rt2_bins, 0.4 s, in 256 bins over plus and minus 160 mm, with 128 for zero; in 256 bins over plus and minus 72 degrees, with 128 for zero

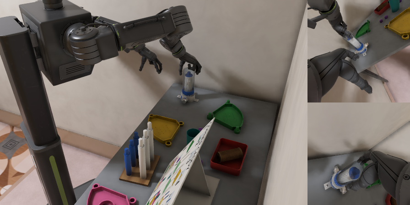R 598 -84 151, 0 0 -100, 89 -46 0, 66, tips 13 0 105, 20 78 105, 6 78 105, -8 34 50, -18 34 45. L 482 80 133, 0 0 -100, -64 77 0, 81, tips 13 11 103, 20 -88 105, 5 -90 105, -9 -34 55, -19 -34 49. Base. Camera -228 -1019 810, 46 69 -55, 82 -57 -3

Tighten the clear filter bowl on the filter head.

0 128 127 128 128 128 208 46 127 128 128 128 128 128 128 128 128 128 128 131 128 128 128 128 127 128 128 128 128 0 128 128 128 128 128 128 128 128 128 128 128 128 128 128 128 128 128 128
